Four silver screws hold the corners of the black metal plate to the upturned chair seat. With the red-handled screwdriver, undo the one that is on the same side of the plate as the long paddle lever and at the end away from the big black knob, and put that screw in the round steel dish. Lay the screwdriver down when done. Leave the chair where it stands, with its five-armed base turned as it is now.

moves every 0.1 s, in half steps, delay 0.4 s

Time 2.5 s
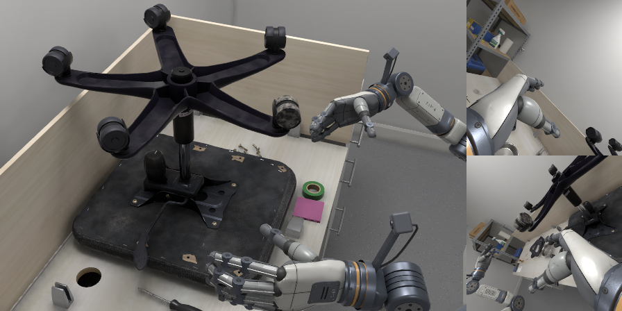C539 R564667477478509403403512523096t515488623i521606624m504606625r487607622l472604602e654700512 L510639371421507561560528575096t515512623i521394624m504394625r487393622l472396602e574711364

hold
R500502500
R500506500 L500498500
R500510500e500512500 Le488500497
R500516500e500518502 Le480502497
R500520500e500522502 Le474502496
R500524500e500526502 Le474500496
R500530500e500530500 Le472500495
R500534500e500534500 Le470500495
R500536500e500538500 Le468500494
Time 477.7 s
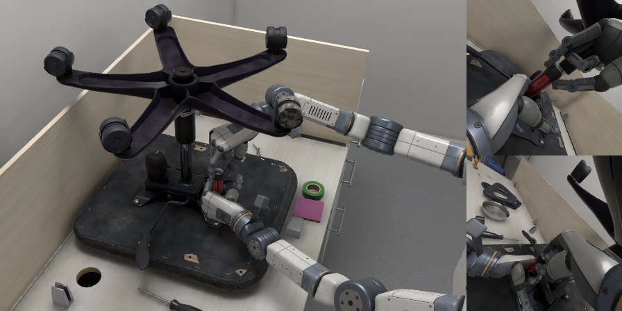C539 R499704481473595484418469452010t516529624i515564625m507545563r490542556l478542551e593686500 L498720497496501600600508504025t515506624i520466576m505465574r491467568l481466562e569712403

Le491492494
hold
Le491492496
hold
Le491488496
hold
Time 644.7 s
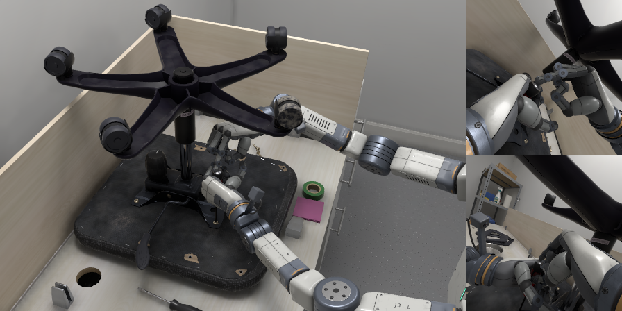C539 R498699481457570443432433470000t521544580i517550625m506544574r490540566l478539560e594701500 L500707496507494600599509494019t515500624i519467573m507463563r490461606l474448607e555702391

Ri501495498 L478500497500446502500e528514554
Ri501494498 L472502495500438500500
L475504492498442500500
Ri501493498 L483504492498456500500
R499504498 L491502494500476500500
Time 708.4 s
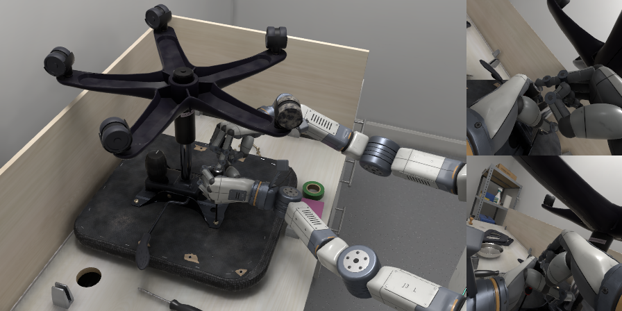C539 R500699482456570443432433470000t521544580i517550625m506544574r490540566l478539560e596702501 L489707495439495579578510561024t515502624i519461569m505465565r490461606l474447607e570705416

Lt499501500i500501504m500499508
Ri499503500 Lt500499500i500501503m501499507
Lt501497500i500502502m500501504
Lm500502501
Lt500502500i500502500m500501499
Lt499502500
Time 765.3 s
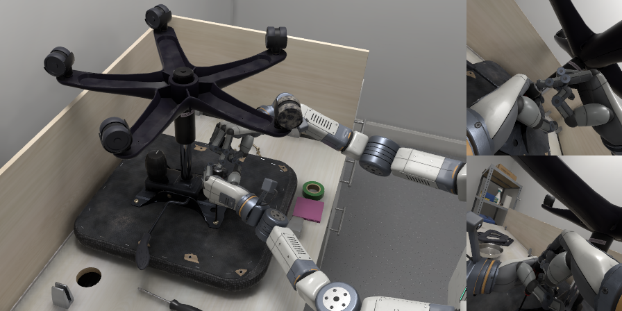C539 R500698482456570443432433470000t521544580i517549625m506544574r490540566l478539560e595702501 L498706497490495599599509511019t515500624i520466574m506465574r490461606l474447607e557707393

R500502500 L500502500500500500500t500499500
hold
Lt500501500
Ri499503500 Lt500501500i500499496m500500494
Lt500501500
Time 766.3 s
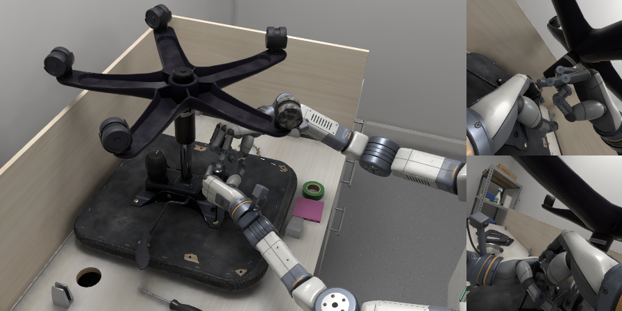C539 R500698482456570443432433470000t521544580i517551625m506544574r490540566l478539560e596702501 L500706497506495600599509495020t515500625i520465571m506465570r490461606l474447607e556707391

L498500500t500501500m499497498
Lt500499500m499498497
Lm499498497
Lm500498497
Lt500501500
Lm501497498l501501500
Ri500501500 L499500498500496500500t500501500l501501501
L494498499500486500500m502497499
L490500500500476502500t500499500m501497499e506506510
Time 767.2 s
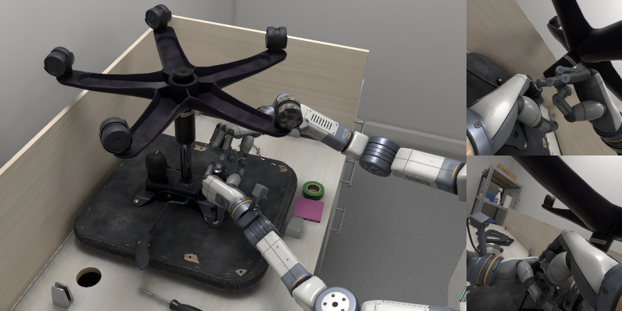C539 R500698482456570443432433470000t521544580i517551625m506544574r490540566l478539560e595702501 L500706497505494600599509495021t515499625i520465570m505462565r490461606l474447607e556707392

L489500502500472502500l501501499
L484500500500458500500
L474500498500438500500
L472502495498436500500
Ri499502500 L479502493498446500500
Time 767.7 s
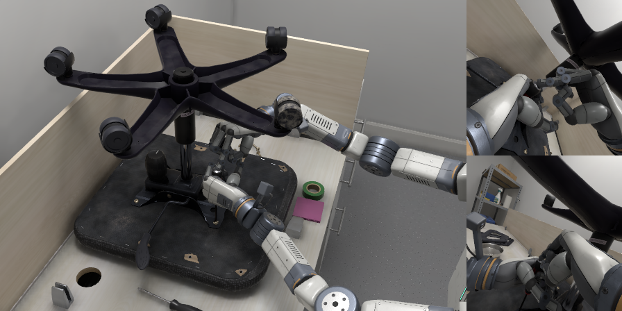C539 R500698482456570443432433470000t521544580i517551625m506544574r490540566l478539560e595702501 L498706497493494600599509508022t515500625i520465571m507461565r490461606l474448608e557708393

Ri499502500 L483502494500456500500
L489502495500470500500m498498499l500498500
L497502497500486500500t500501500m497497498
Ll499497500
Lt500500499
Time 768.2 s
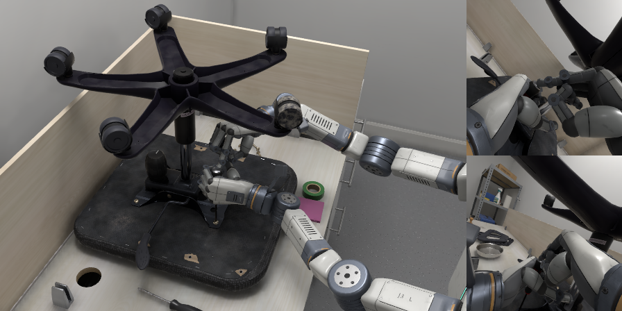C539 R500698482456570443432433470000t521544580i517550625m506544574r490540566l478539560e596702501 L490706495443495582582509557021t515500625i520465571m507461565r490461606l474449607e568706412

Li500501502m499498500l500499501
Li500502503m500500506l501502501
Ri499504500 Lm500500507l502504500
Lt500499501i500502503m501499508l503505499
Li500501501m501500506
Lt500500501i499500499m501501504l501500499
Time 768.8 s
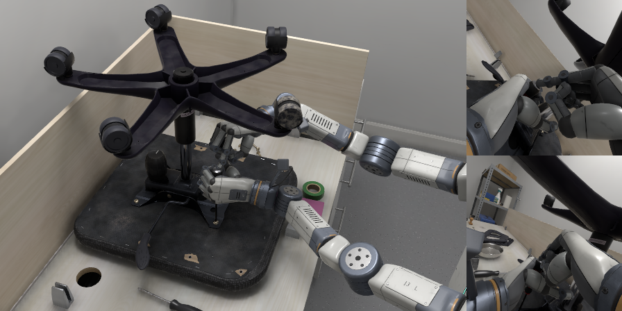C539 R500698482456570443432433470000t521544580i517549625m506544574r490540566l478539560e596702501 L489706494438495578578509562022t515500624i520465571m504461565r490461606l473445607e571705416

Ri499504501 Li499498497m500504501l500498500
Lm500504499
Li500498497
Ri499505501 Li501499498l500499500
Li502499499m500500499
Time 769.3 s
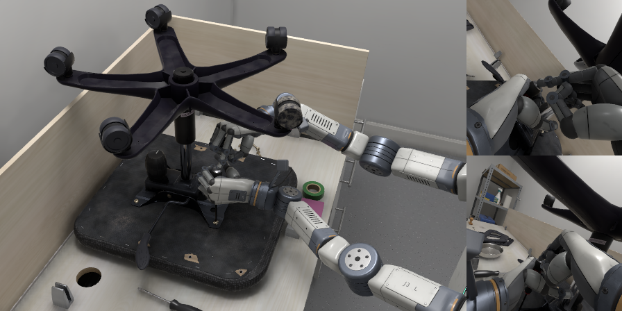C539 R500698482456570443432433470000t521544580i517550625m506544574r490540566l478539560e596702501 L489707494438495579578509562020t515499625i519467574m505462575r490461606l475450607e571705416

Lt500501499i502501501
Li502502503
hold
L503500503500510500500t500502500i499502502
Ri499504500 L509498506500526500500t500501500i497502501
L513498505500542500500t500499500i497501499e447516421
R499502498 L523496508500558500500i497499498e448508409
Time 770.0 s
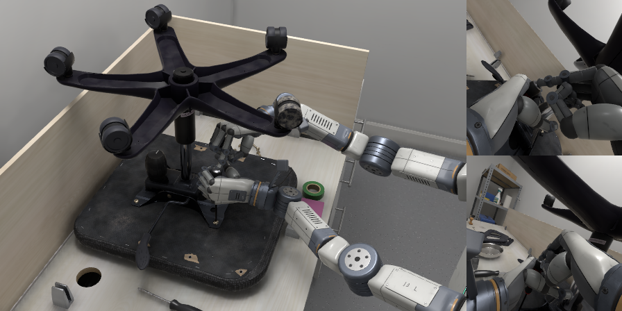C539 R500698482456570443432433470000t521544580i517551625m506544574r490540566l478539560e596702501 L489707494439495579578509562019t515500624i521465572m505465574r490461606l474448607e571705416

L527498507500568502500i498498497e457502415
L524500504500554502500i500498498
L516502502500536500500i502498498
L512500501500528500500i503498499
L510500500500524500500i503499501e495498488
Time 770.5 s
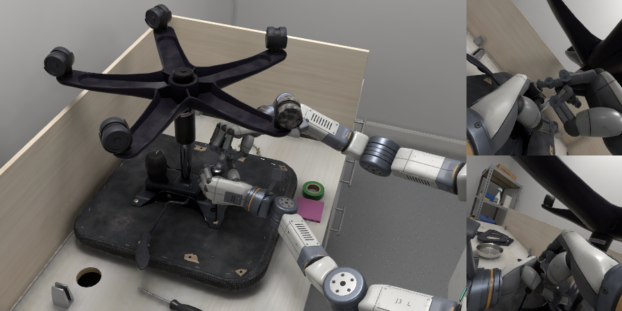C539 R500698482456570443432433470000t521544580i517550625m506544574r490540566l478539560e596702501 L493706496464495593593509536019t515500624i518467573m505465573r490461606l474448607e561708401

L508502500500520500500i502501503
L504502501498512500500i501502503
Li500503501
L500500500i498503500
Li497503498
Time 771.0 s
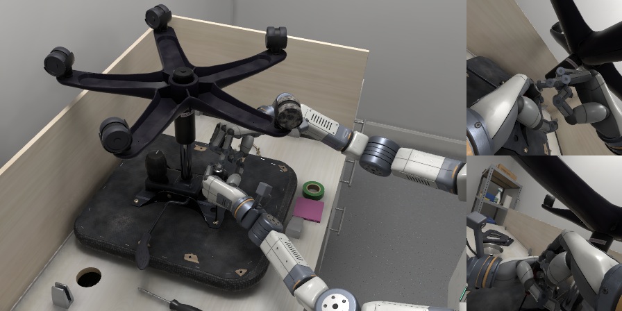C539 R500698482456570443432433470000t521544580i517550625m506544574r490540566l478539560e595702501 L500706497502494600600510499020t515500624i521464572m505465573r490461606l474448607e557708392

Li497501497
Li497499496
Li499498498
Li501497499m501499495
Li502497500
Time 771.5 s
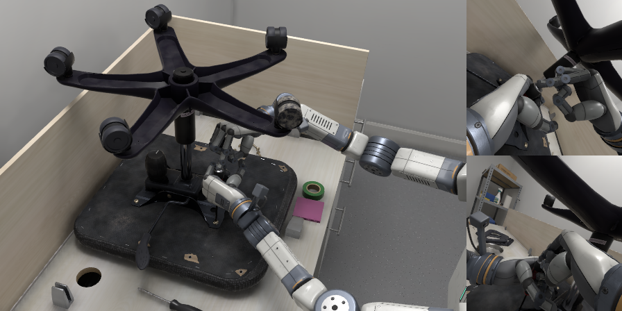C539 R500698482456570443432433470000t521544580i517550625m506544574r490540566l478539560e595702501 L500706497506495600599509495018t515499624i520468574m505465573r490461606l474448607e556708391

Lm500499495
Lm500499495
hold
Li500499500m500499495
hold
Li501498500m500498496
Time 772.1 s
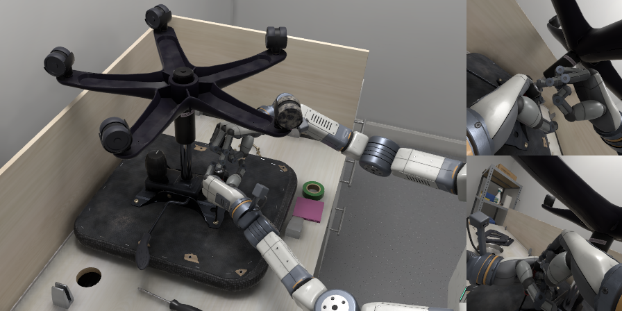C539 R500698482456570443432433470000t521544580i517550625m506544574r490540566l478539560e595702501 L500706497506495600599509495020t515500624i519464571m506464569r490461606l474448607e556708391

hold
Lm500498497
Li500498500m500497498
hold
Li501498499
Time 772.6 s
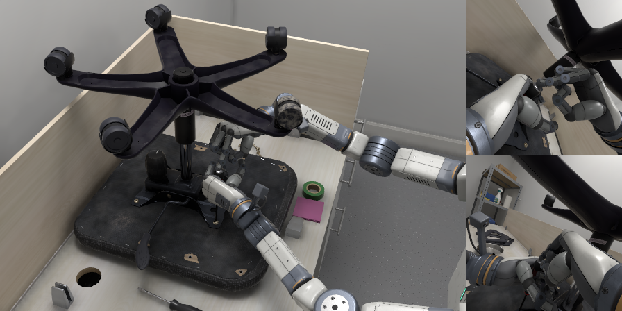C539 R500698482456570443432433470000t521544580i517551625m506544574r490540566l478539560e595702501 L500706497505495600599509495021t515500624i520462571m505464567r490461606l474448607e557708391

Ri499503500 L498500500502496500500
L494498501502486500500t500501500i501498499
L489500502500478500500m500498496
L487502501500474500500t500500501
L485502501500466500500t500499500m500499495
Ri499502500 L476502498500446500500e519490550
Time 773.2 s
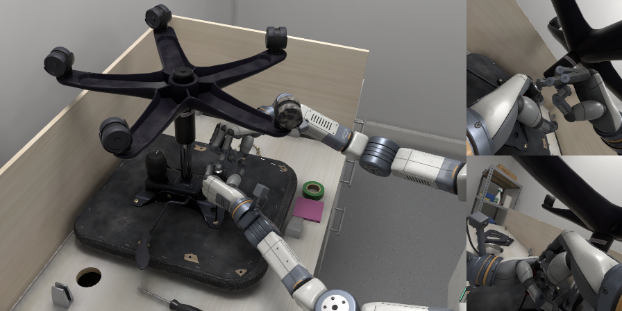C539 R500698482456570443432433470000t521544580i517551625m506544574r490540566l478539560e595702501 L500706497503494600600509497023t515500624i521460571m505463568r490461606l474448607e557709391

L472502495498434500500e531488576
L477504492498440500500
L481502493500452500500
L487502495502464500500
L495502497502482500500
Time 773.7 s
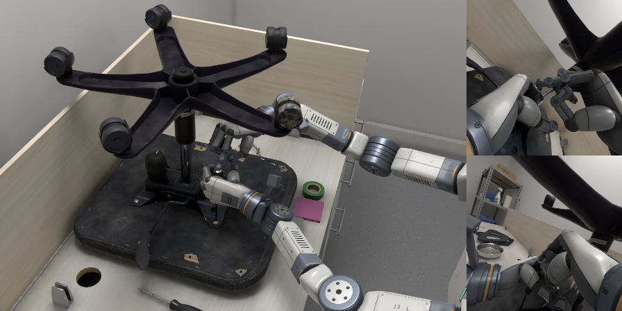C539 R500698482456570443432433470000t521544580i517551625m506544574r490540566l478539560e595702501 L494706496467494594594509533023t515500624i521459570m506464566r490461606l474448607e559707398

Ri499502500
hold
L500502500500500500500
hold
hold
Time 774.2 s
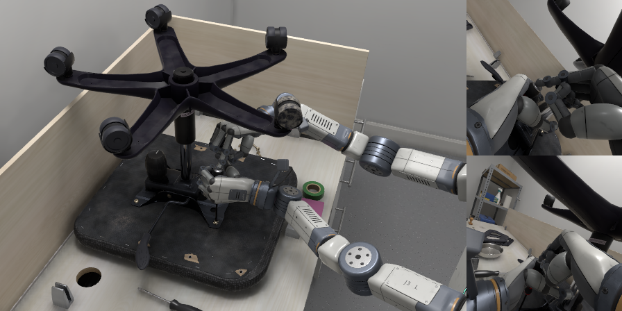C539 R500698482456570443432433470000t521544580i517550625m506544574r490540566l478539560e595702501 L489706494439495579578510562023t515500624i521459570m506464566r490461606l474448607e570704416

Ri499503500 Li500502503m500501505
Lt500502500m500500507
Ri499504501 Lt500502500i500502503m500499508
Lt500500501m500500506
Lt500499500i499503500m500502503
Ri499503500 Li499503500m500501500
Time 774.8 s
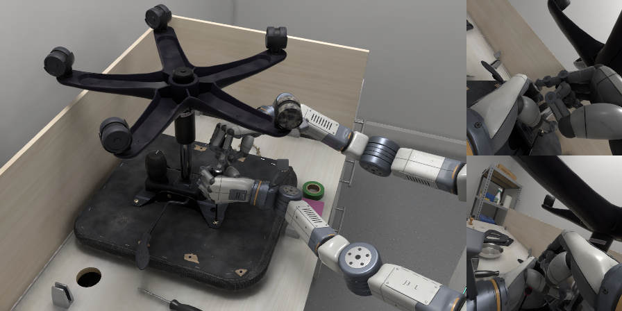C539 R500698482456570443432433470000t521544580i517550625m506544574r490540566l478539560e595702501 L489706494438495579578509562022t515499624i521459571m506465567r490461606l474448607e570704416

Li499503500
Lt500503500i499502500
Lt500502500
Lt500499500i500501500
Lt500498500i500501500
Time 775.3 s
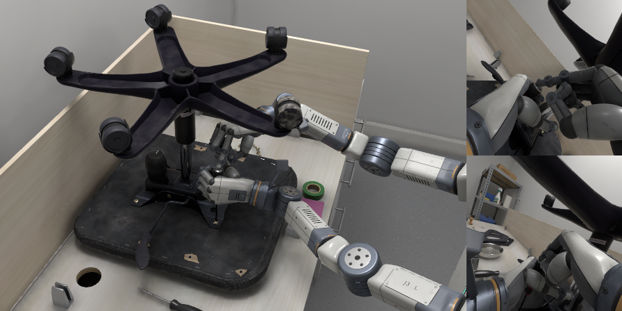C539 R500698482456570443432433470000t521544580i517550625m506544574r490540566l478539560e595702501 L489707494439495579578509561020t515500624i520463574m506466575r490461606l474448607e570704416

hold
L500502502500502500500t500501500
L505500503500516500500t500501500
L511498507500532500500t500499500
Ri499504501 L515498506500548500500t500499500
L525498506502564500500
L526500504500564500500
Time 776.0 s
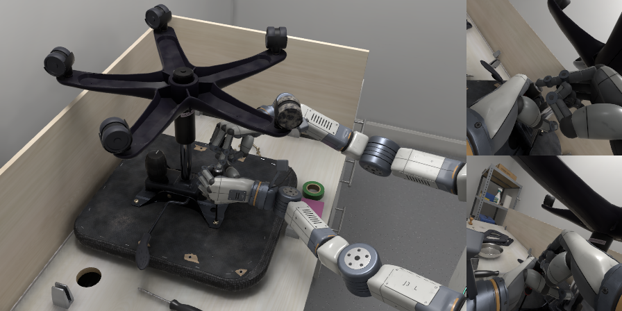C539 R500698482456570443432433470000t521544580i517550625m506544574r490540566l478539560e595702501 L490706495443495582581510557020t515501624i520466574m506465574r490461606l474448607e568705413

L520502501500546500500t500501500
Ri500502500 L515500499500532500500
Ri500501500 L511500498500526500500t500500499e494498484
L508500500500526500500t500499500e497496489
L506502501500518500500
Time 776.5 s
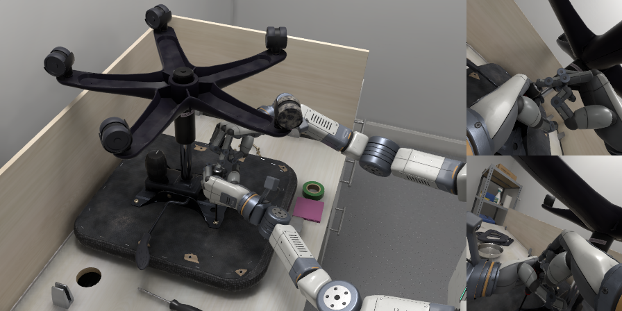C539 R500698482456570443432433470000t521544580i517551626m506544574r490540566l478539560e595702501 L497706497485494599598509516019t515500625i520466574m506465574r490461606l474448607e558708396

hold
Lt500501500
Lt500501500
Ri499503500 Li500498497m500499496
Li500499496m500500494
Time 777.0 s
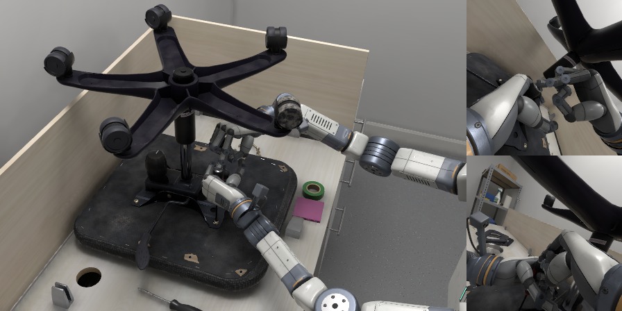C539 R500698482456570443432433470000t521544580i517550625m506544574r490540566l478539560e595702501 L500706497506494600599509495019t515500624i520466574m506465574r490461606l474448607e556708392

L500500500i500499497m500499495
Lt500499500i500498497m500499496
Lt500501500m500498497
Lt500501500i500498498m500498497
Ri499503500 Lt500499500i501498497m500498497
Lt500499500m499498497
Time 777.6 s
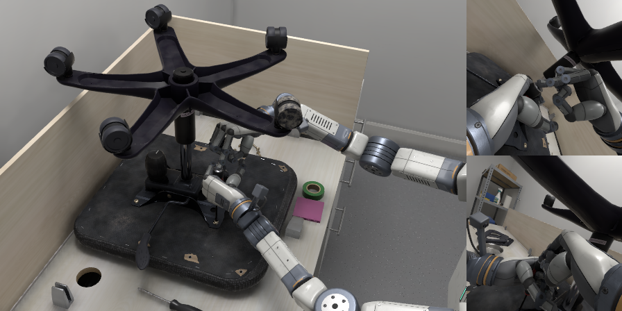C539 R500698482456570443432433470000t521544580i517550625m506544574r490540566l478539560e595702501 L500706497505494600599509495021t515500625i520464570m506464569r490461606l474448607e556708392

Ri499503500 Li501498497m499498497
Lt500502500i500498497m499497498
Lm500497498
Lt500499500i499498498m501497499
Li499498498m501497499
Ri500501500 Lt500498500
L496500499500492502500t500503499i500498497
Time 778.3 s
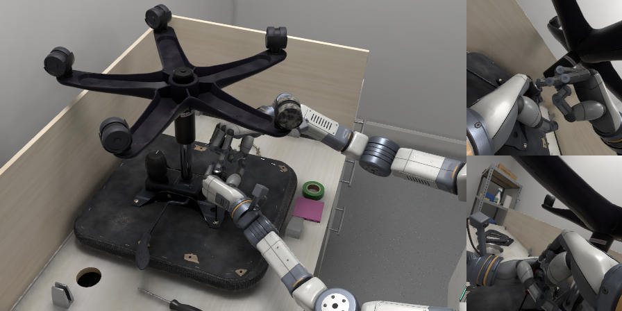C539 R500698482456570443432433470000t521544580i517551626m506544574r490540566l478539560e595702501 L500706497505494600599509495025t515501625i521460565m505461565r490461606l474448607e557708392

L492498498500480502500
L492500500500474500500
L487500501500470500500
R500504502i499501500 L480500499500452500500
L472502495500434500500
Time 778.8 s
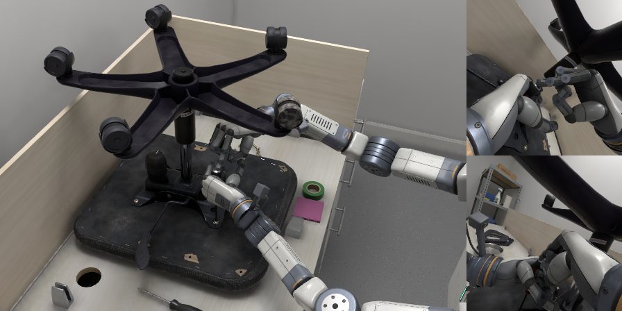C539 R500698482456570443432433470000t521544580i517552626m506544574r490540566l478539560e595702501 L499706497501494600600509500025t515501624i520460565m506461565r490461606l474448607e557708392

R500502500 L475502494498438500500
L479502493498450500500
L483502492500460500500
L493502496500476500500
hold
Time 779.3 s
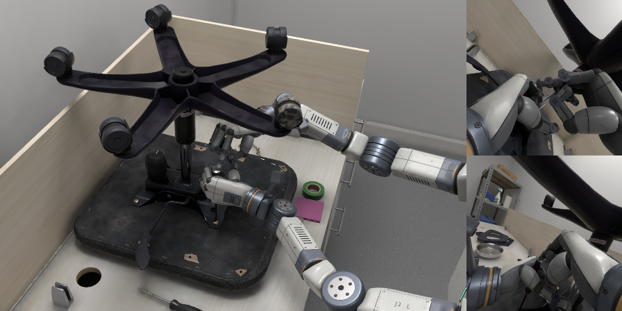C539 R500698482456570443432433470000t521544580i517550625m506544574r490540566l478539560e595702501 L492706496454495589588509546028t515503624i520460565m506461565r490461606l474448607e563708405

hold
hold
Lt500501500i500502503m500501505
Lt499500500m500500507
Lt500498501i500501504m500499508
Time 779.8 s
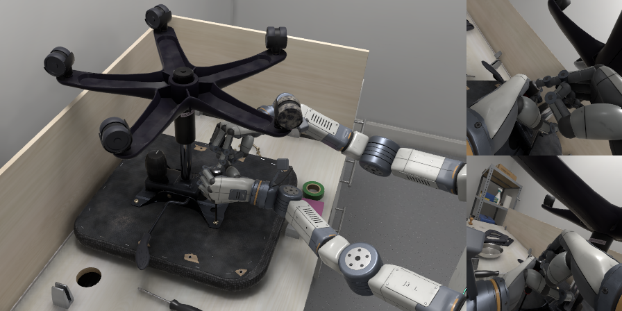C539 R500698482456570443432433470000t521544580i517550625m506544574r490540566l478539560e595702501 L489706494438495578578509562028t515503624i520460565m506461565r490461606l474448607e571705416

Lt500496501i500501504m500499508
Li500502503m500502503
Lm500504501
Ri499503500 Lt500503500i499503501
Li499504500m500502498
Lt500501500m500501499
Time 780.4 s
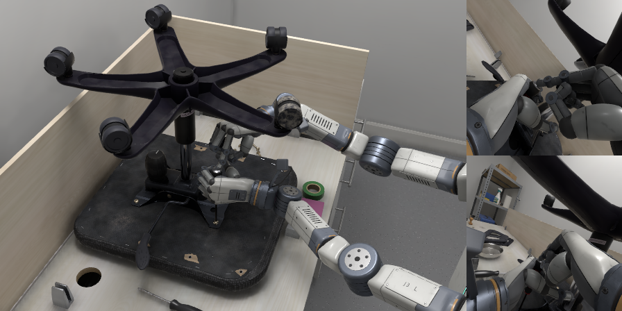C539 R500698482456570443432433470000t521544580i517550625m506544574r490540566l478539560e595702501 L489707494438495579578509562026t515502624i520461569m506461573r490461606l474448607e571705416

Lt500498499i499503500
Ri499504501 Li499502503
Lt500501500i500501505
L500500500502502500500t500501500i501499505
L505500503502516500500t500499500i501496503
Ri499503500 L511498507500532500500i501495501
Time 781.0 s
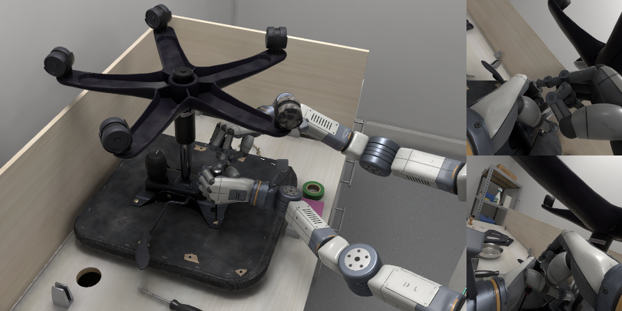C539 R500698482456570443432433470000t521544580i517549625m506544574r490540566l478539560e595702501 L489707494439495579578509562021t515502625i519467571m506465574r490461606l474448607e571705416

L517498506500548500500i501497499e447514415
L525498506500566502500t500501500i500499496e447502407
L526500504500564502500t500500501i500502493
L520500503500548500500i499502494
L514500501500532500500t500499500i498504496
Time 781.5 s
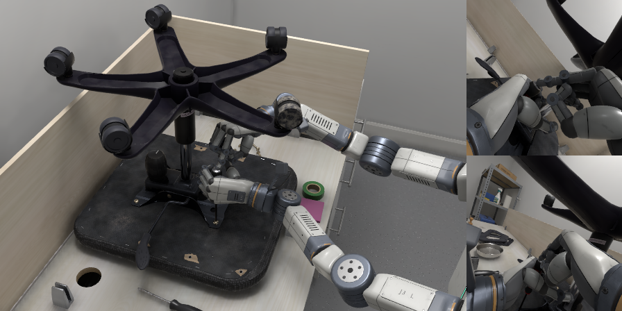C539 R500698482456570443432433470000t521544580i517551625m506544574r490540566l478539560e595702501 L491706495448495585585509552020t515500624i519464577m506465574r490461606l474448607e565707409

L512502501500526500500i498504499e496502485
Ri499505501 L510502500500524500500e499502487
L506502501500518500500t500502500i500501504e501502494
Ri499506501 L502504500t500502500i501499507
L500502500500500500500t500499500i502498507
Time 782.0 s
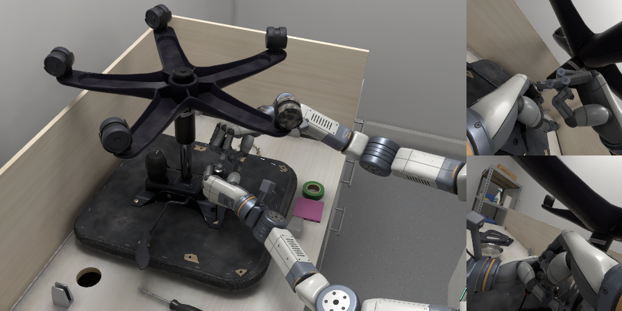C539 R500698482456570443432433470000t521544580i517549625m506544574r490540566l478539560e596702501 L498706497493494600599509508020t515500625i519465570m506465574r490461606l474448607e557708393

R498502500i499506501 Lt500499500i502496504
Li502495501
Li501497499
L500500500500500500500i500500495m500499495
Li499501493
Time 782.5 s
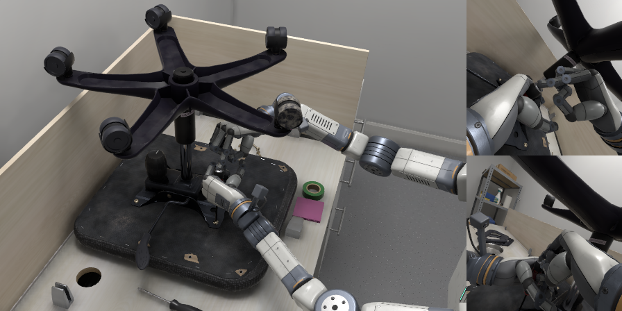C539 R500698482456570443432433470000t521544580i517550625m506544574r490540566l478539560e595702501 L500706497506495600599509495020t515501625i519467577m506465574r490461606l474448607e557709391

Li498501493m500499495
Li498501493m499499496
Li498500493m499499495
Li499500494m499499495
Lt500501500
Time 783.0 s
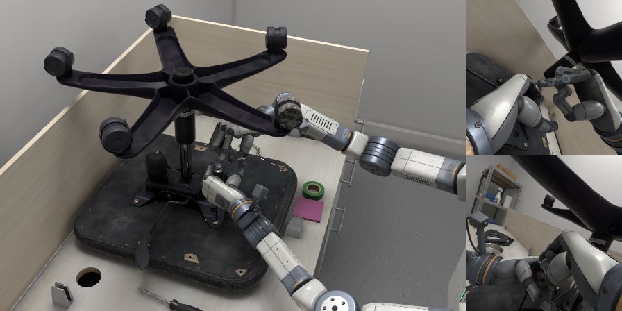C539 R500698482456570443432433470000t521544580i517551625m506544574r490540566l478539560e595702501 L500706496506495600599509495021t515500625i520464573m506464570r490461606l474448607e557709391

Li500500496m500498497
Ri499503500 Lt500499500m501497499
hold
hold
R500504500 L496500499502490500500
